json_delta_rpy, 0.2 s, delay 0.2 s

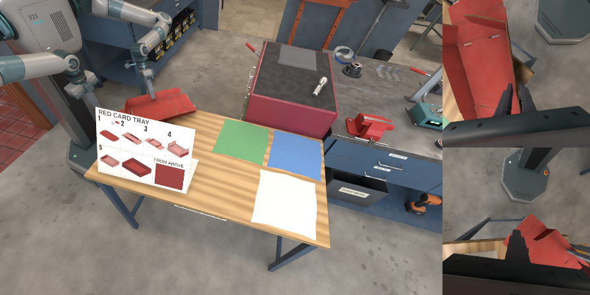R 422 -142 938, -3 14 -99, -4 99 14, 0. L 497 161 834, 25 -17 -95, -79 53 -31, 20. Base. Camera 1264 -616 1650, -21 59 -78, 90 43 8

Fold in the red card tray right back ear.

{"left": {"position": {"x": -2.0, "y": 1.2, "z": 8.2}, "grip": 0.27}}
